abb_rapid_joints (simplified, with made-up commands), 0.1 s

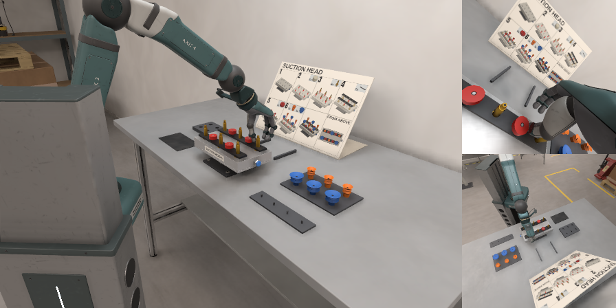R joints 58 12 116 15 0, 351 -433 102, 0 0 -100, 53 -85 0, 29, tips 14 25 124, 24 69 125, 6 70 125. Torso joints 529. Base. Camera -639 -385 511, 90 4 -43, 4 -100 -1
MoveAbsJ [57.7,11.6,116.2,15.2,0.1], v10, fine, tool0;
g_MoveTo 29.0;
Set_thumb [13.9,25.5,124.1];
Set_index [23.8,69.2,124.9];
Set_middle [6.3,69.7,125.2];
Set_torso [529.3];
Set_base [0.0,0.0,0.0];

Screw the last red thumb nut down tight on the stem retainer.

MoveAbsJ [57.7,11.3,116.4,15.3,0.0], v20, fine, tool0;
g_MoveTo 35.8;
Set_thumb [14.4,19.2,124.7];
Set_index [23.8,69.0,124.9];
Set_middle [6.3,69.4,125.1];
